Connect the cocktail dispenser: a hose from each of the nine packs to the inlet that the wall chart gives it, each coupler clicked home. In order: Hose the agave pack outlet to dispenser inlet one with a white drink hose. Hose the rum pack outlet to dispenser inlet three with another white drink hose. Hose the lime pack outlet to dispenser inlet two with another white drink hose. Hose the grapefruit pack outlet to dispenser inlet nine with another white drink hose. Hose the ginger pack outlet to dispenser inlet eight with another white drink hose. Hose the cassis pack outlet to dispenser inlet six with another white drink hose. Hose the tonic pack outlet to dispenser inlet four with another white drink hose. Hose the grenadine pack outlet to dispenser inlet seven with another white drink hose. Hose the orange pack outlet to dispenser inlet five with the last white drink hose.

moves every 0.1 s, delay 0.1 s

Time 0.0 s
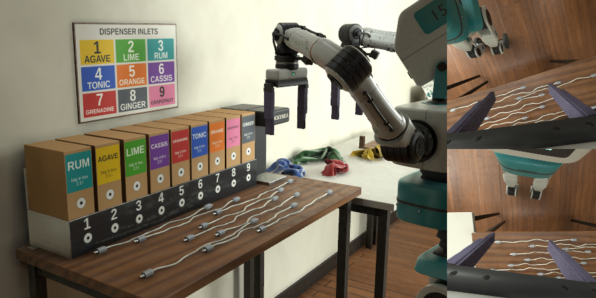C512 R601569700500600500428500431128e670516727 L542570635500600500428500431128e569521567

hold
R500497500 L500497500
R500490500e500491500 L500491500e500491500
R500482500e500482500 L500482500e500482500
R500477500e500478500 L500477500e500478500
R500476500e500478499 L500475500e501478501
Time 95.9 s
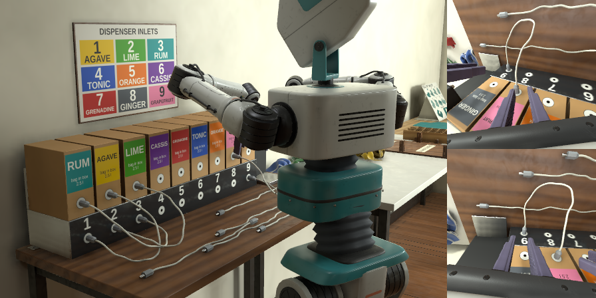C512 R542607765467592522434494425029e635547726 L513603735490580559454549426030e471534641

R521485501500515499500e512489495 L500496456494484502500
R518495502500516499500e510494496 L498499457494482503500
R515500500500516500500e507496497 L496501459494482503500
R512501497500516500500 L495502461493482502500
R510501495500516499500 L493502462493482501500
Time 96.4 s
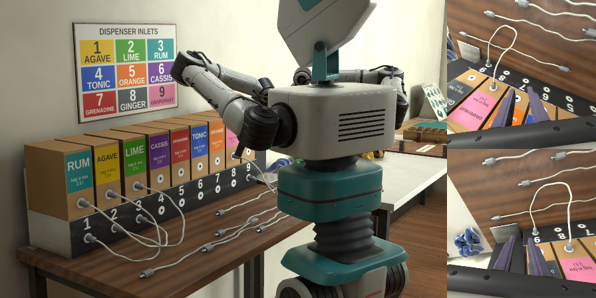C512 R553601764475592531415494447029e642542723 L512601712470584545477540411030e474525638

R509502493501516499500 L493502463494482501500
R508501492501516499500 L492502464494483501500e505492499
R508501491500516499500 L492502464493483500500e503493498
R508502490500516499495 L491503464493482499495e501495497
R507503490500516499500 L491503465493482499500e498497496
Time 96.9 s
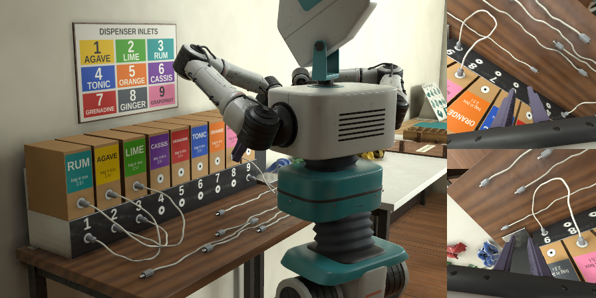C512 R558602760487592538403496476029e641540723 L507602692458588523508529405030e476521637

R507502489500516499500 L491502466494483499500
R507501488500516499500 L490501466494483499500
R507501488501516499500 L490502465494482499500
R506502488501516499500 L491502466494482498500
R506502488500516499500 L492502467494483497500
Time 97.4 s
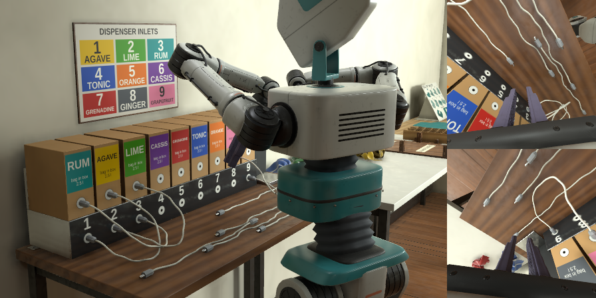C512 R561603754501591541400498506024e637538724 L502603673456590499540518410025e473520634

R506501488499516499500 L492501467494483497500
R507501488500516499500 L493501467494483497500
R506501487500516499500 L494501468495483497500
R506505487500516499500 L495505469495483497500
R505515487500516499500 L496514471495483496500
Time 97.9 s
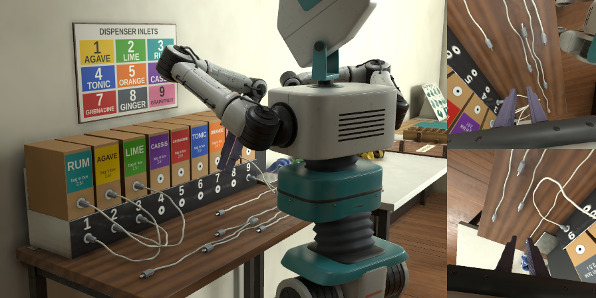C512 R565604747514591539407499536024e631536724 L498604655466591477568507427025e465521626

R505528488500514499500 L498527476496485496500e487513493
R504541491499509500500 L499541484498490498500
R502548495499505500500e492519505 L500548490499494499500
R501549497500503500500e490518504 L500549495499497499500
R500543498 L499543498
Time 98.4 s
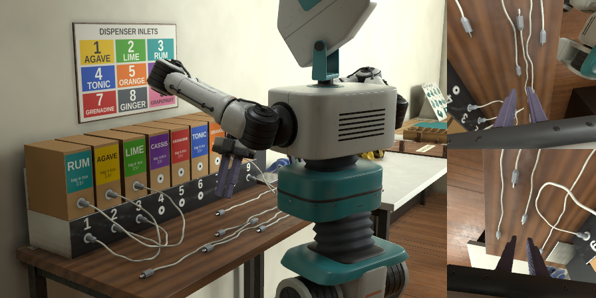C512 R567623742523591535416500554024e625543727 L497624645476591466582500442025e459530625

R500530499 L500530499
R500517500 L501517500
R500507500
hold
hold
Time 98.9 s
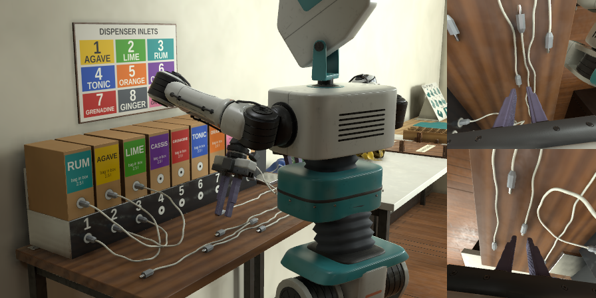C512 R567635742523591535416500554024e622549728 L497635645476591466582500442025e459538629

hold
hold
R500506501500502500500 L498507500
R499514502500503500500 L497514500
R499520502500503499500 L496520501
R499523502500503499500 L497523501
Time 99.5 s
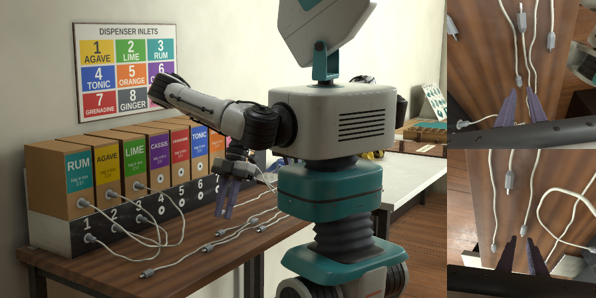C512 R567638742523591535417500556024e621551728 L496638645476591466582500442025e459540630

R499523501500502500500 L498522500500500501500
R500520500 L499519500
R501514500 L500514500500500500500
R500508500500500501475 L500508501500500500475
R499504500 L500504500e503499503
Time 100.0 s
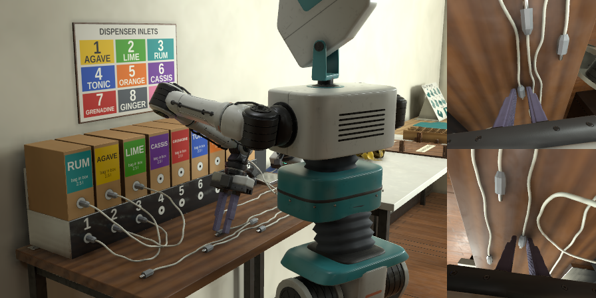C512 R566649743525591534419501558024e617556728 L495649645476591465582500442025e459547633

L500502500e501498501
R500501500
hold
hold
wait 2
R500490498 L502490501
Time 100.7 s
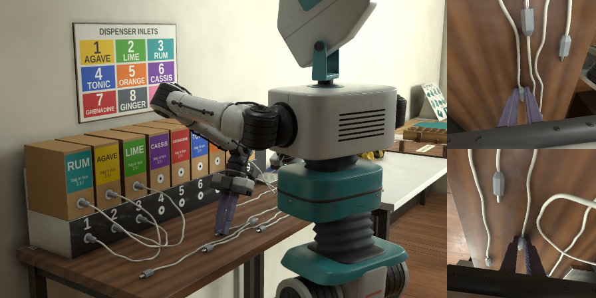C512 R566650743524591534419500558015e617557728 L495650645476591466582500442016e460547633

R501477494 L506477501
R507463488 L513464497
R514456483 L519456491
R515451485500501499500e516472496 L519451490
R513450489500500498500 L515450491
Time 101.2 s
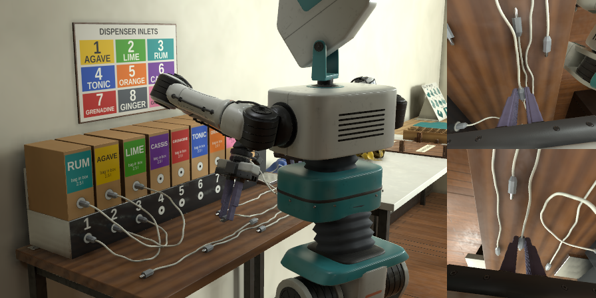C512 R569635738523591534419499558015e623550728 L501635644476591466582500442016e461539632

R506453496500495498500 L509453501500505501500e508471494
R498458503499489499500 L504459512501511502500e513474499
R494469507499485499500 L503470519501515503500
R492481508500483499500 L502480521502518503500
R491487508500482499500 L501487523503519503500
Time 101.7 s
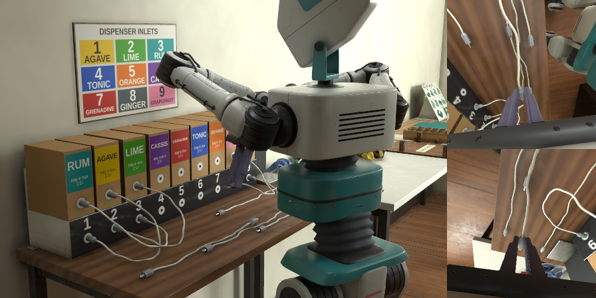C512 R571612736520591537411501546015e630538725 L505612646469591472572504431016e466525630

R491490507500483499500 L502490523504518503500
R491492508500483499500 L503492524504518503500
R491493509500482499500 L503493525504519503500
R490493509500482499500 L503494527505518502500
R490494509501483499500 L502494528505518501500
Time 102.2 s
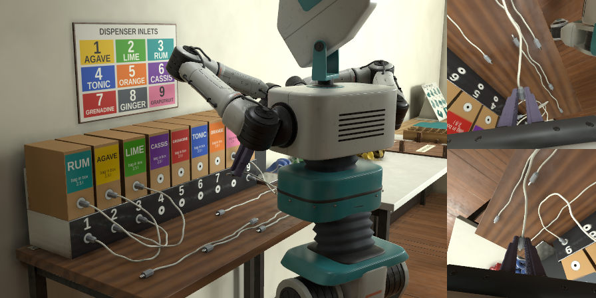C512 R566607741508591541401503514015e634537724 L507606659457590491543512411016e472521634

R489495509501483499500 L502495529505518501500
R488496510500482499500 L503496531505519501500e504496501
R488496511500482500500 L504496533505519501500
R488497511500482500500 L504497534505518500500
R486498511501482499500 L504498536505518500500
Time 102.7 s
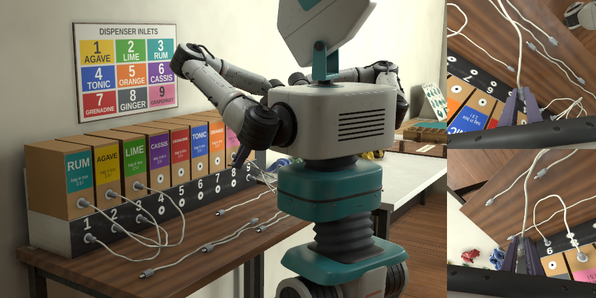C512 R560604746496590542402505480015e638538723 L508604676456589515509521403016e474520635

R485498511501482499500 L504498538505519500500
R485499512501483499500 L505499539505519499500
R485500512500483499500 L505499540505518499500
R484500512500482500500 L505500543505518499500
R483501512501482500500e497502501 L505501545505518498500
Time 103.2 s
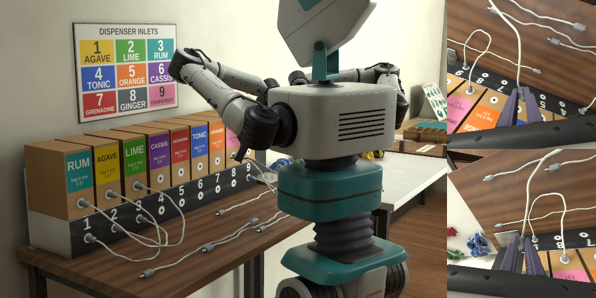C512 R552603753484590540414507449015e638540724 L511603697466587536476529407016e472524636

R481503512501482500500e495500501 L506504548505518497500
R480505511501483500500e490504503 L508508550505517497500
R481509510501487500500e488507504 L509517549504515498500
R484512509501490500500e489505503 L509528545503511499500
R487512507501493500500e489506503 L509538538502507499500
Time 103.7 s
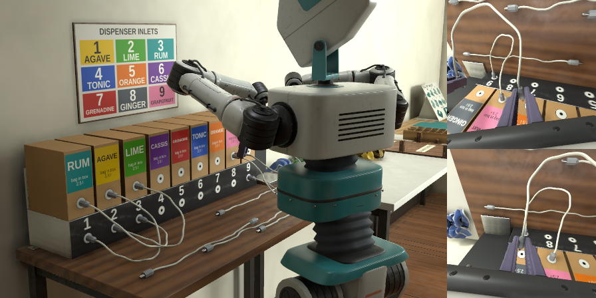C512 R542605759473590533434508425015e634542725 L515607723483585551450537422016e472533640

R490511506e490507503 L508544531
R491511506500499500500e491504502 L507548526501501499500
R492511508 L504549523
R489510509 L500542521
R487507510 L496532520
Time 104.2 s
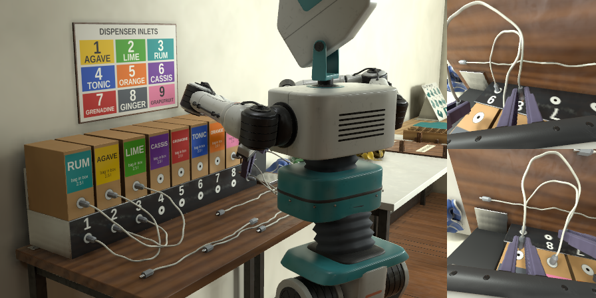C512 R536612763471590532440509421015e629544726 L519631740487584553444538426016e480550651

R488504509 L493520515
R491501507 L493509509
R495500503 L495503504
hold
R500500500
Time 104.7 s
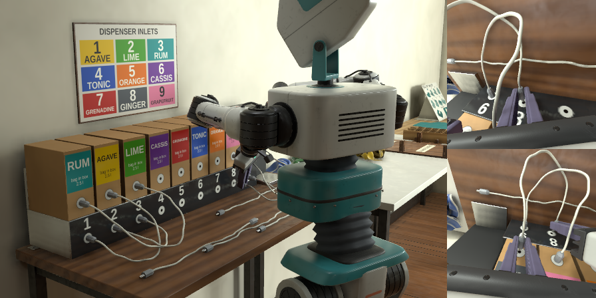C512 R531614767471590532440509421015e623546727 L516640747488584553445539426016e484558654

hold
hold
hold
hold
hold
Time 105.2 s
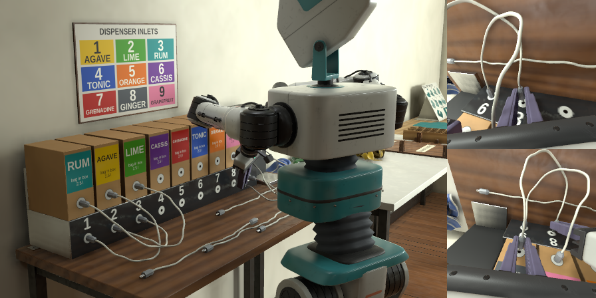C512 R531614767471590532440509421015e623546727 L516641747488584553445539426016e484558654

L499499502
L497499503501500500500
L496500503
L496500503
L496500503
L496500503
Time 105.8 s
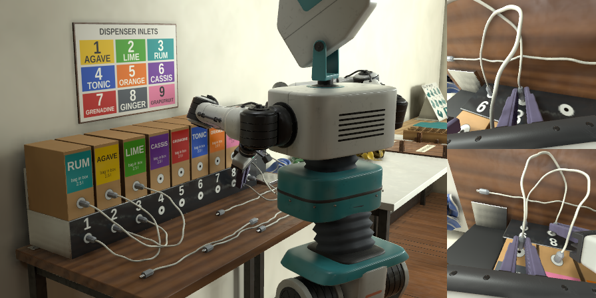C512 R531614767471590532440509421015e623546727 L514640749487583554445539426016e484558654

L495500503
L494499504500500501500
L493498505
L492498505
L491498506
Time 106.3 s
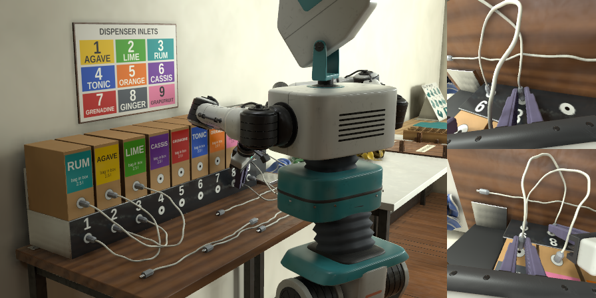C512 R531614767471590532440509421015e623546727 L513641750488584553445539426016e484559654

L491498506
L490498507
L488498508
L487498509
L485498510
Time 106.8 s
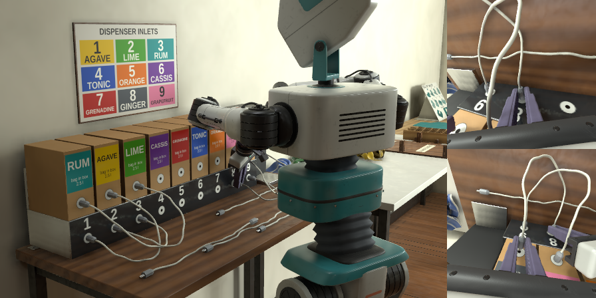C512 R531614767471590532440509421015e623546727 L512641750489585552445538426016e484559654

R499501501 L486498510
L485498511
L483498512
L481498513
L499502501500500500500
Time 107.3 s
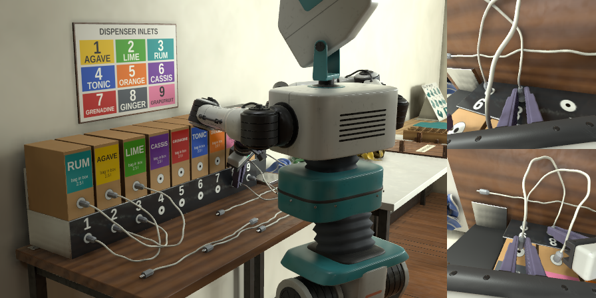C512 R531614767471590532440509421015e623546727 L511641751490585551445538426016e484560654

hold
L499502502
hold
hold
hold
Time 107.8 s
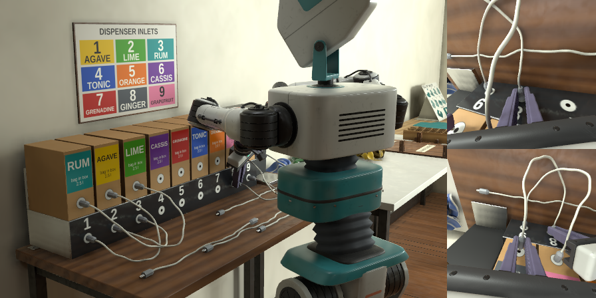C512 R531614767471590532440509421015e622546727 L511641751490585551445538426016e484560654

R499501501
R498501503
R496501504
R495500504500499500500
R495500504
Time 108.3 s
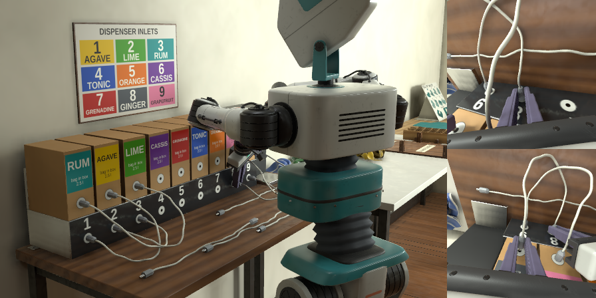C512 R530614768471590532440509421015e622546727 L511641751490585551445538426016e484560654

R496501504
R496501504
R495500504
R494500504
R493500505
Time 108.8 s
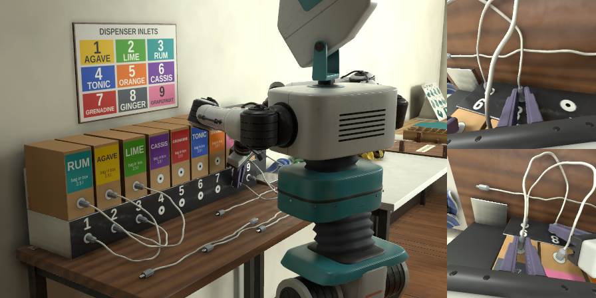C512 R528614770471591531440509420015e619546727 L511641751490585551445538426016e484560654

R493500506
R493500506
R491500507
R490500508
R489500509
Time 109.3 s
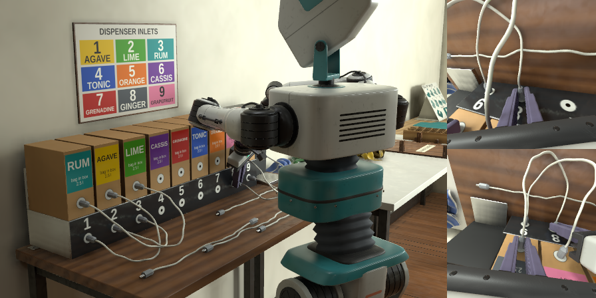C512 R526614771472591531440509420015e616547727 L511641751490585551445538426016e484560654

R490500508
R488500509
R487499509
R498501502501500501500 L499502501
hold
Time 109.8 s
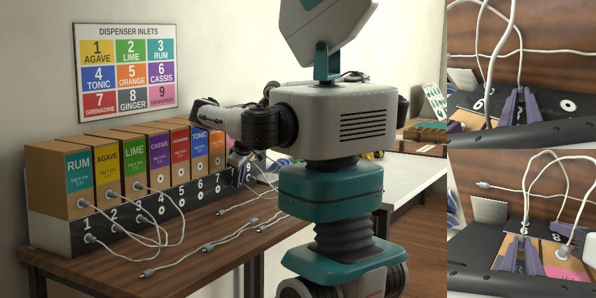C512 R526614771473592530440509420015e614547727 L511641751490585551445538426016e484560654

hold
hold
hold
hold
R499500500501500502500 L500502500
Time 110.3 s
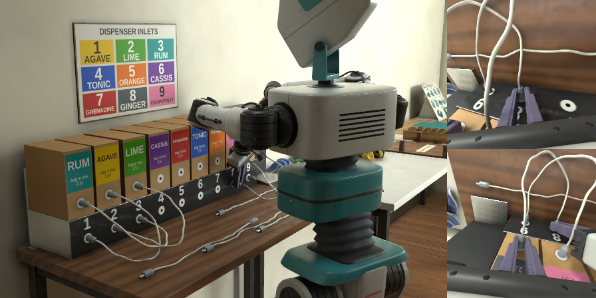C512 R526614771473591531440509420015e615547727 L511641751490585551444538426016e484560654

R501500498 L501502499
R502499498
hold
L501502499
R502499498 L502502499
R500500500500500500500
hold
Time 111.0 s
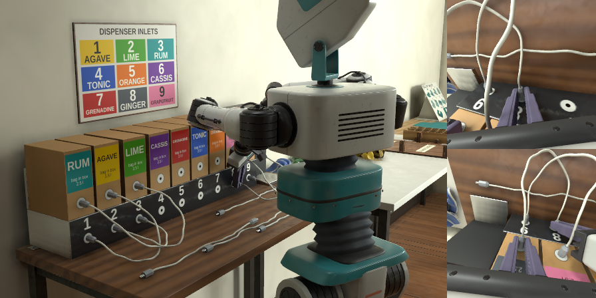C512 R526615771471590532440509420015e617547727 L511641751490585552445538426016e484559654

hold
hold
R501500500500500500514 L502502499499500500514
hold
hold
hold
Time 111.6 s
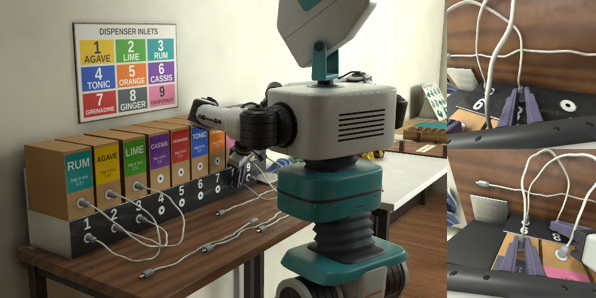C512 R526615771471590532440509420015e617547727 L511641751489585551445538426016e484559654

hold
hold
R500499499 L500499499
R502497498 L501492495
R504494496 L502483489
R506489494 L504471482
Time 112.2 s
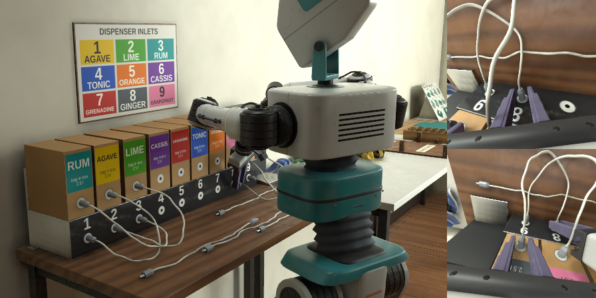C512 R526614771471590532440509420029e618547727 L512640750490585551445538426030e484559653

R507486494500501500500 L505461475
R509485494499502500500 L504457472499499500500
R510486495499502500500 L504457470499497500500
R513486496500503500500 L504458469499496500500
R516486495500505500500 L503459468498495501500
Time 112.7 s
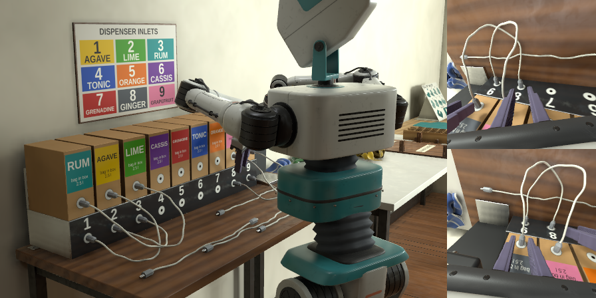C512 R531607768472590532438508422029e623543727 L514620737489585551446538425030e475544647

R522487497499508500500 L501463465497492501500
R528490499499512501500 L499469463497488501500
R532494502499515501500 L496481468496485502500
R532498504498516501500 L493493474495483502500
R528501506498517501500 L492500479495482502500
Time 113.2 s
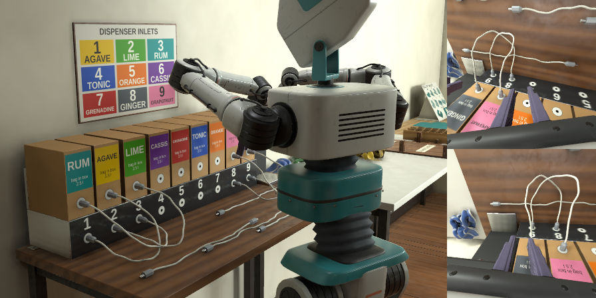C512 R544601767476590536425507434029e633541725 L514602718478587545460534415030e473530640

R525502507499517501500 L491501482495482502500
R521501507499517501500 L491501484495482502500e512494506
R518501508499517501500 L491502485495482501500e512495506
R516502509499517501500 L491502487495483501500
R515502509500517501495 L491502488495483501495
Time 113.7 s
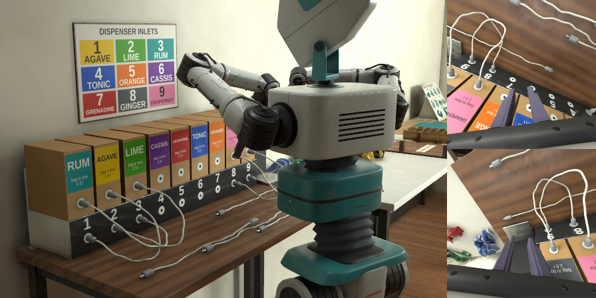C512 R557601770486591540408503462029e639541724 L509602708463589527490525404030e478526642

R514502509500517501500e497496500 L490502489496483500500
R513502509500517501500 L490502489496483500500
R511501509500517501500 L490502490495482500500
R512502509500517501500 L491502490495482499500
R511502509500517502500 L491502490496483499500
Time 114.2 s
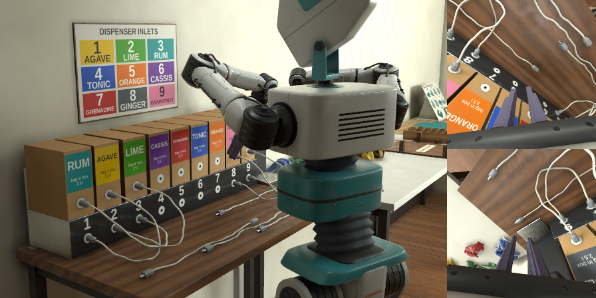C512 R564602775498591542400501494024e637540724 L504603702457590506522517404025e482527645

R511502509500517502500 L491502490496483499500
R511501508500517502500 L492501491496483499500
R511501508500517501500 L492501491496483498500
R510501507500517501500 L492501491496483498500
R509502506501517501500 L493502491496483498500e502502502
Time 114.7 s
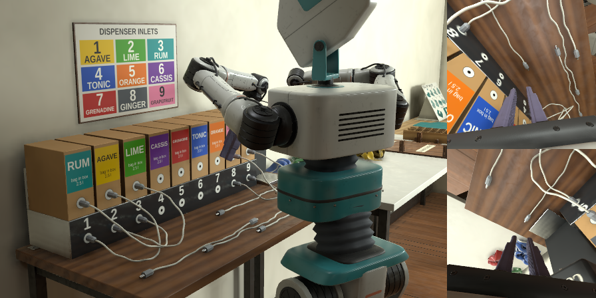C512 R571603780509591541404498526024e635540725 L499604697461591485553508416025e482530647

R508510506501517501500 L495510492496483498500e504501502
R507520506501516501500 L497520494497484498500e501508504
R503534505501512501500 L498535496498488498500e498518506
R499546505501507501500 L498546497498493498500
R497550504500504501500 L499550499499496499500
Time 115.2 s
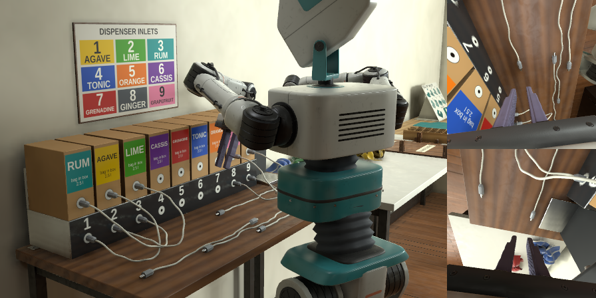C512 R575612783519590538416495553024e630544726 L497613693472591469576501435025e482535649

R496546503e490515503 L500547500
R497535502e492511502 L500536499
R498522502501500500500 L500523500
R500511501 L500511500
R499504500 L500503500
